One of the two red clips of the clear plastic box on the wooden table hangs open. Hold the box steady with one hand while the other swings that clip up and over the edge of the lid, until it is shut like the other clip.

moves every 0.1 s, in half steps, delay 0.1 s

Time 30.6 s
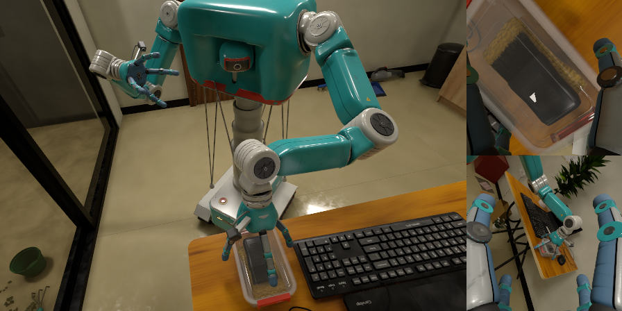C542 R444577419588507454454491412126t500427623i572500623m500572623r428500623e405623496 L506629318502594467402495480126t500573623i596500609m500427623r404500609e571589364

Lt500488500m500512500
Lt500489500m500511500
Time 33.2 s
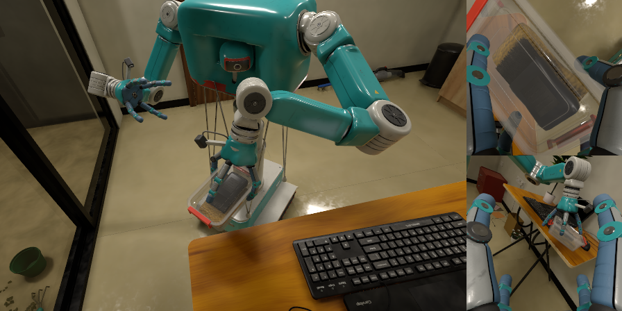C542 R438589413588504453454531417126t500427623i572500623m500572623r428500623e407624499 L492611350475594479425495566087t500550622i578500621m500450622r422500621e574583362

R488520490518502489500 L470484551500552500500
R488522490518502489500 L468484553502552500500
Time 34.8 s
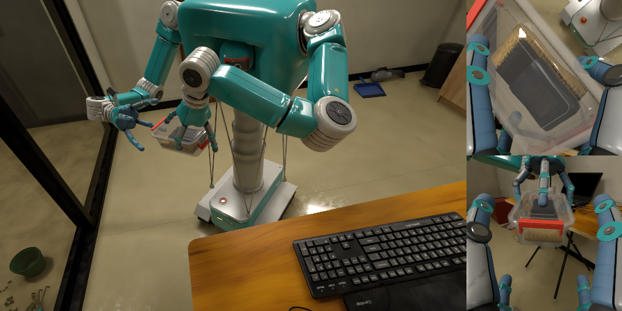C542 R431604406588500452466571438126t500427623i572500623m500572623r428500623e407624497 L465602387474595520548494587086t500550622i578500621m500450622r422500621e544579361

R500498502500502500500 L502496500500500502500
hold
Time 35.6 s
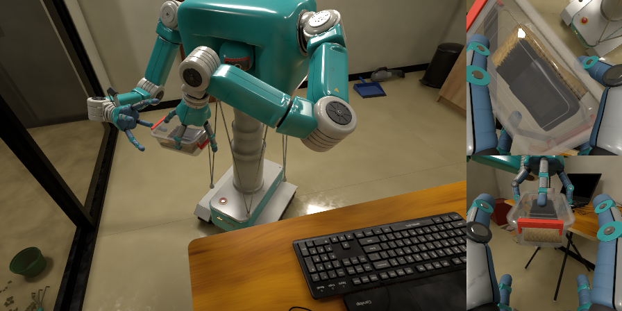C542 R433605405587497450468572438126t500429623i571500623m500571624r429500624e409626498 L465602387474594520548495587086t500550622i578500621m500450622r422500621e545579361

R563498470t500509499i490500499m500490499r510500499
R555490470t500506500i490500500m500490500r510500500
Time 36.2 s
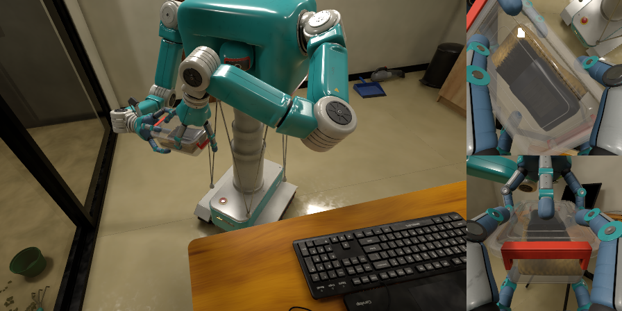C542 R450606397585488449473573438090t500446623i549500623m500549623r451500623e421629493 L465602387474594520548495587086t500550622i578500621m500450622r422500621e545579361

R504496500t500508500i501500500m500502500r498500500
Rt500509500
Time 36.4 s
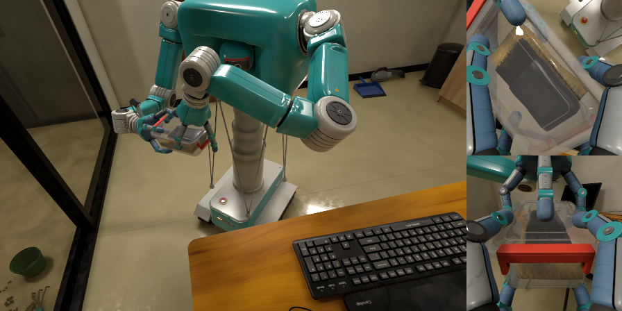C542 R451606397585488449473573438085t500449623i548500623m500548623r453500623e421629493 L465602387474594520548495587086t500550622i578500621m500450622r422500621e545579361

Rt500502500i490500499m500490499r510500499
Rt500513499i471500495m500470494r530500494
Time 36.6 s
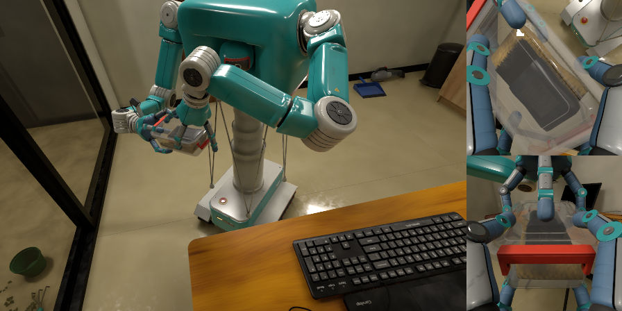C542 R451606397585488449473573438084t500453623i549500623m500550623r451500623e421629493 L465602387474594520548495588086t500550622i578500621m500450622r422500621e545579361

Rt500524495i458500487m500455485r544500485
Rt500528494i457500485m500455484r545501484
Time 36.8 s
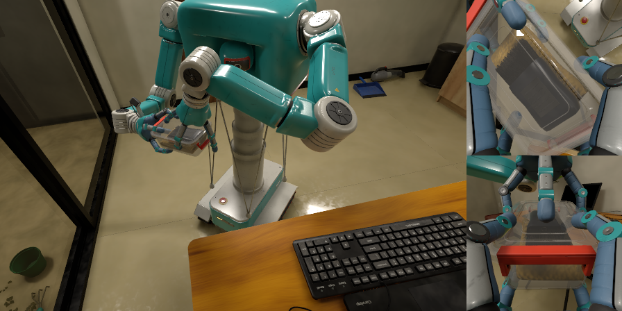C542 R451606397585488449473573438082t500452623i547500623m500547623r453500623e421629493 L465602387474594520548495587086t500550622i578500621m500450622r422500621e545579361

Rm500457484r543501484
Rr543501484
Rr543501484
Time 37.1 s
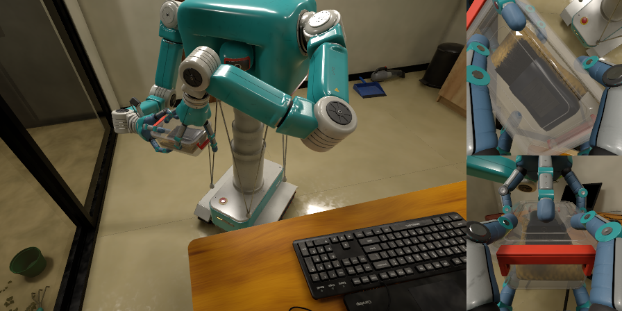C542 R451606397585488449473573438079t500454623i546500623m500545623r455500623e421629493 L465602387474594520548495587086t500550622i578500621m500450622r422500621e545579361

Rt500526494r543501484
hold
Lt500481499i499500500m500536492r501500500
Ri458501485m499457484r543501484 L502498502t500493500i499500500m500513500r501500500
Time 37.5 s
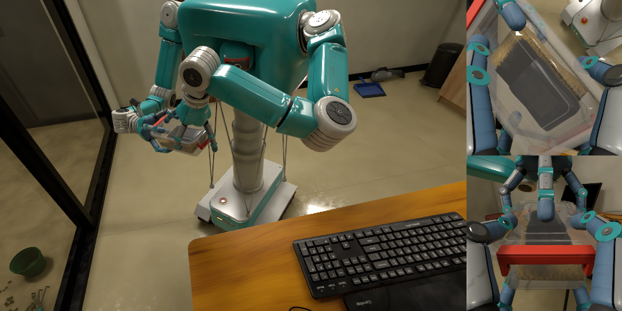C542 R451606397585488449473573438078t500454623i546500623m500545623r455500623e421629493 L465602387474594520548495587086t500550622i578500621m500450622r422500621e545579361

Ri458501485m499457484r542501484 Lt500501500i501500500m500499500r499500500
Ri458501485m499457484r542501485 L504496500t500502500i501500500m500498500r499500500
Ri458501485m499457484r542502485 Lt500502500m500498500
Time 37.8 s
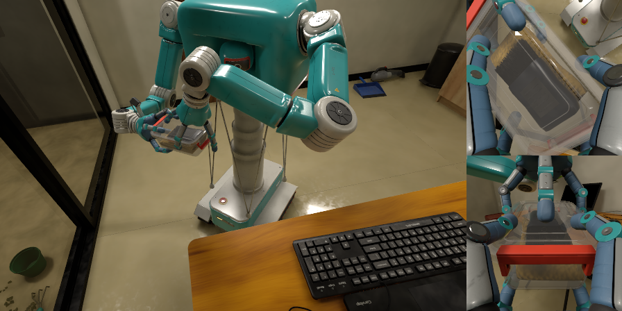C542 R451606397585489449473573438078t500454623i546500623m500545623r455500623e421629493 L465602387474594521548494587091t500552622i578500621m500448622r422500621e545579361

Ri458501485m499457484r543502484 L504496500t500503501m500497500
Ri458501485m499457484r543502484 L504496500t500516502i508500495m500484500r492500495
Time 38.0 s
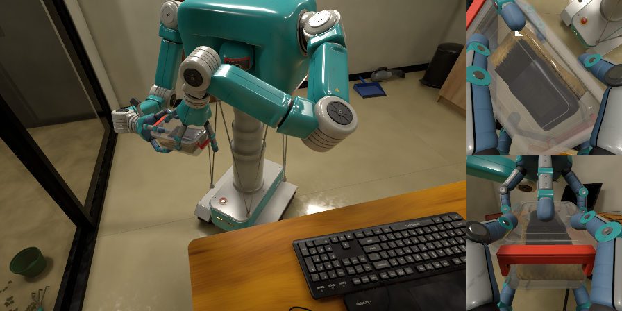C542 R451606396585488449473573437078t500454623i546500623m500545623r455500623e421629492 L466601387474594521548494587094t500553622i578500621m500446622r422500621e545579361

Ri458502485m499457484r543502484 Lt500515502i513500492m500476499r487500492
Ri458502485m499457485r543502485 L504496498t500514500i513500491m500481499r487500491
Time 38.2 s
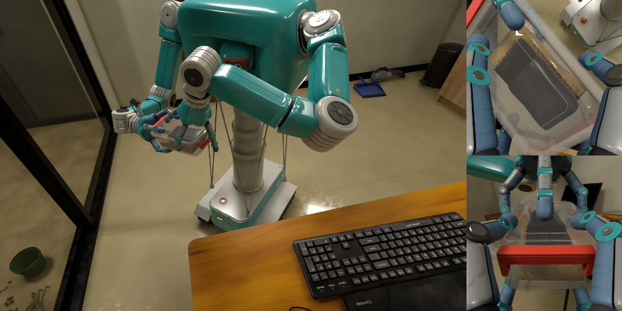C542 R451606396585488449473573438078t500454623i546500623m500545623r455500623e421629492 L466601387474594520548495587111t500562624i581500620m500438623r419500620e545579361

Ri458502485m499457485r543502485 L506494498i511500492m500493500r489500492
Ri458502485m499457485r543502485 L510490496i506500494m500502501r494500494
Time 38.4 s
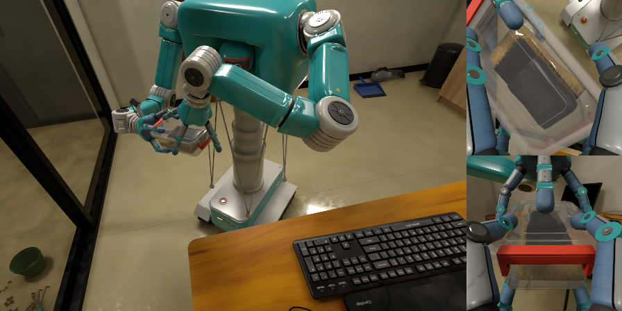C542 R451606396585488449473573438078t500454623i546500623m500545623r455500623e421629492 L466601387474594520548495587126t500570623i590500614m500424622r410500614e546578361

Ri458502485m499457485r543502485 L518486491t500501500i506500495r494500495
Ri458502485m499457485r543502485 L529484483i503500497r497500497
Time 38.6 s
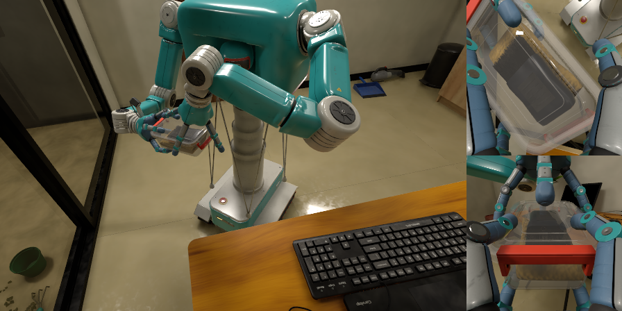C542 R451606396585488449473573438078t500454623i546500623m500545623r455500623e421629492 L467601386474594520548495587126t500572623i592500612m500425622r408500612e546578361

Ri458502485m498457485r543502485 L541490473504502508500i503500497r497500497
Ri458502485m498457485r542503485 L551500466508502514500i502500498r498500498
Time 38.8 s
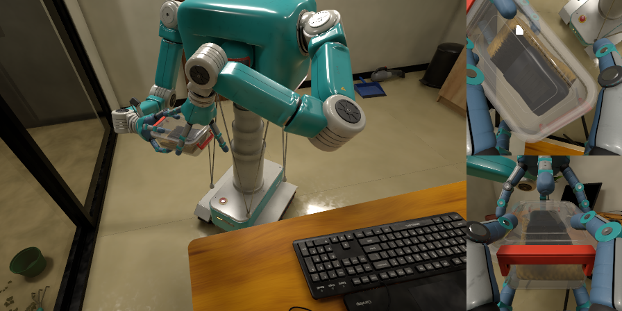C542 R451606396585488449473573438078t500454623i546500623m500545623r455500623e421629492 L470599384474594520548495587126t500572623i594500611m500427623r406500611e549577360

Ri458502485m498457485r542503485 L555512462509502520500e586536511
Ri458502485m498457484r543503484 L549518466511502522500e587538517
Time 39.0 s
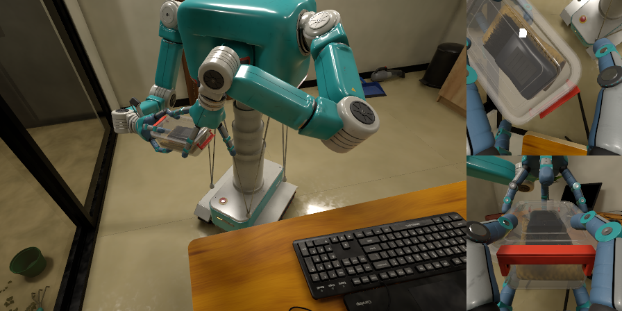C542 R451606397585488449473573438078t500454623i546500623m500545623r455500623e421629493 L475599380469592523549495587126t500572623i595500609m500427623r405500609e558579360

Ri458503485m498457485r543503484 L537516473509502516500e565528516
Ri458503485m498457485r543503485 L521508483506500510500
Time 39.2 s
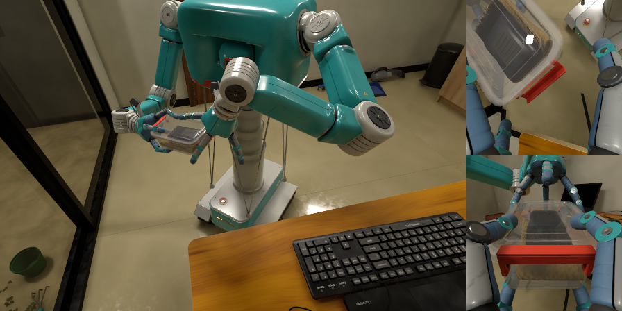C542 R451606397585488449473573438078t500454623i546500623m500545623r455500623e421629493 L480602376461588527550495586126t500572623i596500609m500427623r404500609e567584361

Ri458503485m498457485r542503485 L508502492
Ri458503485m498457485r542503485
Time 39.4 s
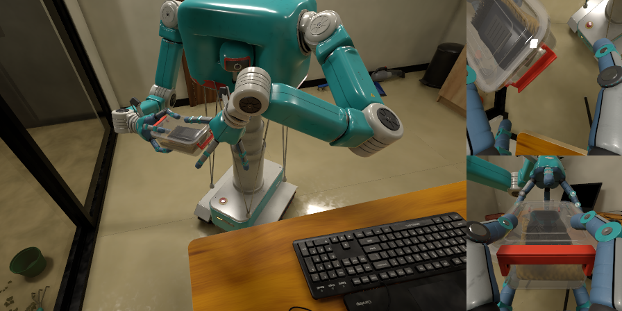C542 R451606397585488449473573438078t500454623i546500623m500545623r455500623e421629493 L483603374458586530551495586126t500572623i596500609m500427623r404500609e572586363

Ri458503485m498457485r543503485
Ri458503485m498457485r543503484
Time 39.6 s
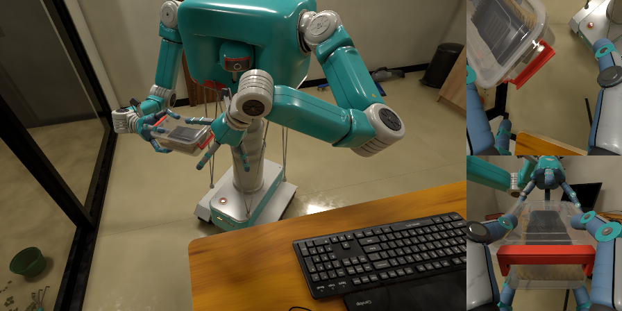C542 R451606397585488449473573438078t500454623i546500623m500545623r455500623e421629493 L483603374458586530551495586126t500572623i596500609m500427623r404500609e572586363

Ri458503485m498457485r543503485 L502498502
Ri458503485m498457485r542504485 L510502498500500502500
Ri458503485m498457485r542504485 L520508493502500504500
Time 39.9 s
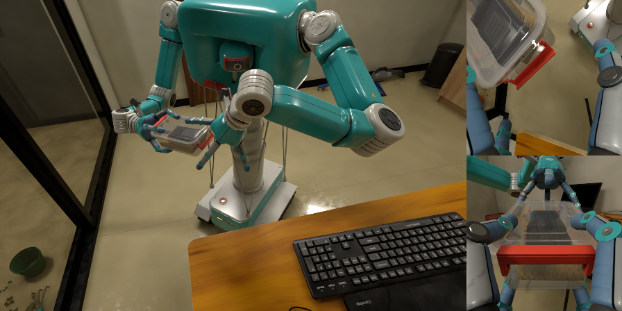C542 R451606396585488449473573438078t500454623i546500623m500545623r455500623e421629493 L483603374458586530551495586126t500572623i596500609m500427623r404500609e572586363

Ri458503485m498457484r543504484 L537516485504500506500
Ri458503485m498457484r543504484 L551524480506500510500
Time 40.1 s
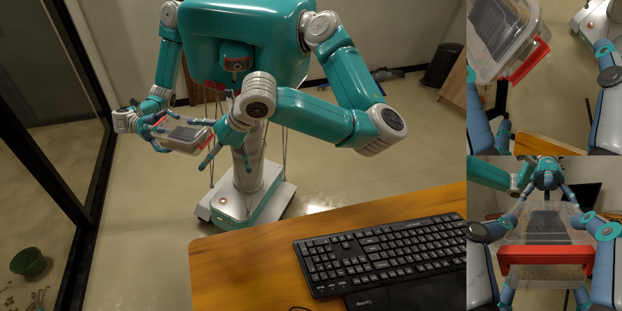C542 R451606397585488449473573438078t500454623i546500623m500545623r455500623e421629493 L486604373456584531551495586126t500572623i596500609m500427623r404500609e578587365

Ri458503485m498457484r543504484 L555532480508500512500
Ri458503485m498457485r542504485 L551540482508498512500
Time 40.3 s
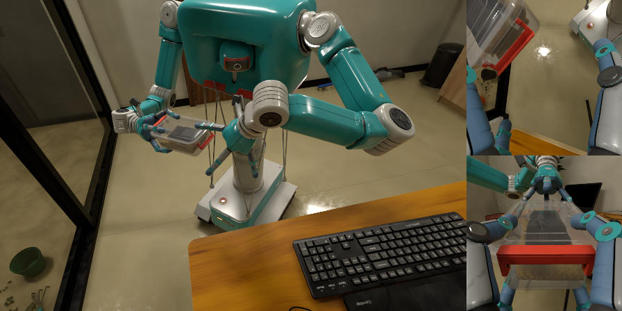C542 R451606396585488449473573438078t500454623i546500623m500545623r455500623e421629493 L490607371454583532551495586126t500572623i596500609m500427623r404500609e582588366

Ri458504485m498457485r542504485 L534554487508498512500
Ri458504485m498457484r543504484 L518564497508500514500
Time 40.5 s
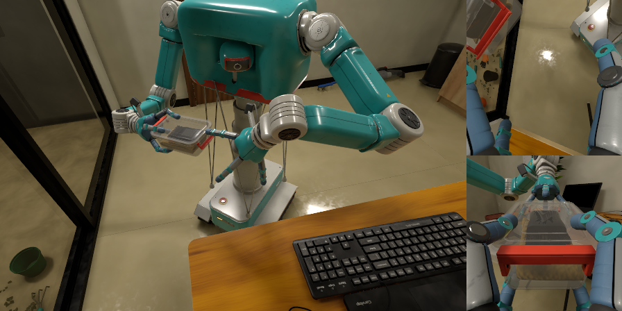C542 R451606397585488449473573438078t500454623i546500623m500545623r455500623e421629493 L496611369450579534551495586126t500572623i596500609m500427623r404500609e589591370

Ri458504485m498457484r543504484 L498558508506500512500
Ri458504485m497457484r543504484 L484546513504498508500
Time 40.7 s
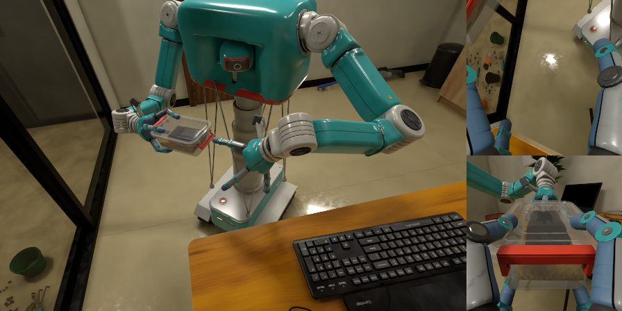C542 R451606396585488449473573438078t500454623i546500623m500545623r455500623e421629493 L498618368446575537551495586126t500572623i596500609m500427623r404500609e593595374

Ri458504485m497457485r542504485 L475526517
Rt500525494i458504485m497457484r542504484 L473510517500500500500
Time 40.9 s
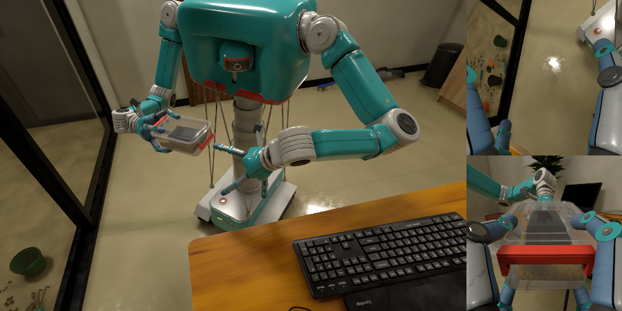C542 R451606397585488449473573438078t500454623i546500623m500545623r455500623e421629493 L496624370443573538551495586126t500572623i596500609m500427623r404500609e593599376

Ri458504485m497457484r543504484 L477498515
Ri458504485m497457484r543504484 L486494510
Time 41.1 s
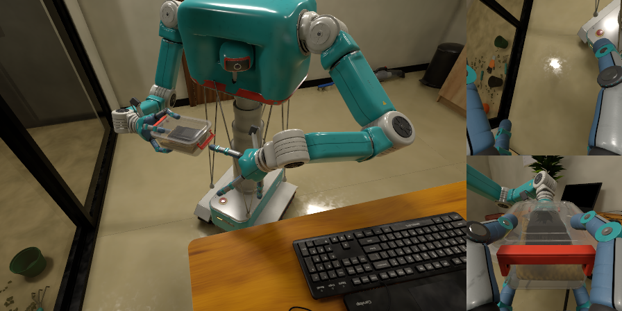C542 R451606397585488449473573438078t500454623i546500623m500545623r455500623e421629493 L493626372443573538551495586126t500572623i596500609m500427623r404500609e590600376

Ri458504485m497457484r543504484 L492482506
Ri458504485m497457484r543504484 L496472502
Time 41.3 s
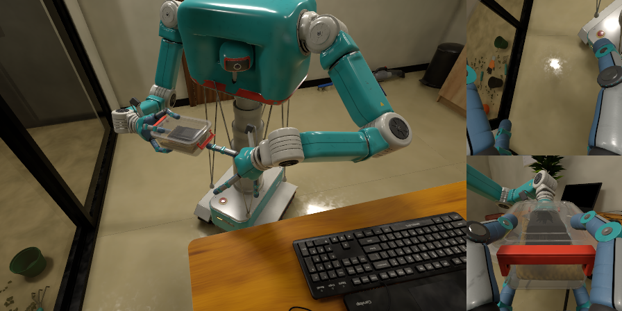C542 R451606397585488449473573438078t500454623i546500623m500545623r455500623e421629493 L491625372443573538551495586126t500572623i596500609m500427623r404500609e589600376

Ri458504485m497457484r543504484 L504470498
Ri459504485m497457484r543504483 L508470496
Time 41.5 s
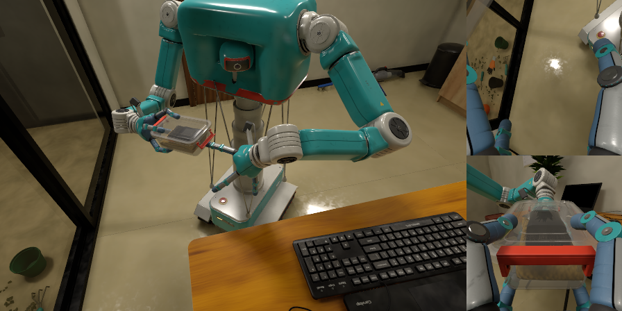C542 R451605397585488449473573438078t500454623i546500623m500545623r455500623e421629493 L491623372443573538551495586126t500572623i594500610m500427623r404500609e589599375

Ri459504485m497457484r544504483 L508474496
Rt500525495i459504486m497457485r543504484 L504476498i505500496
